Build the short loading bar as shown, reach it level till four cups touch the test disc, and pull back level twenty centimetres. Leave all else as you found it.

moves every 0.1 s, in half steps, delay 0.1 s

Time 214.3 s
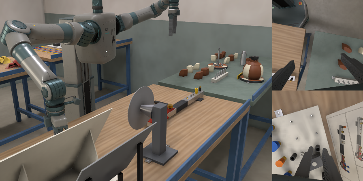C519 R425648484500600500548500412025e375538538 L564569747500600500531500595128e536532821

R499528502
hold
R499506502
hold
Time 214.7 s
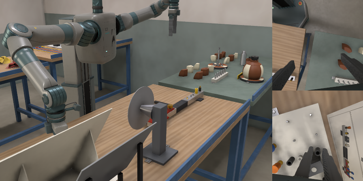C519 R424654484500600500548500412025e376540536 L564569747500600500531500595128e536532821

hold
R499498502498500499474
hold
hold
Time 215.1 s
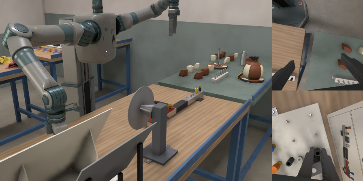C519 R425654484500600500548500412014e376540536 L564569747500600500531500595128e536532821

hold
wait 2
R498480503
R498462503
R499436502
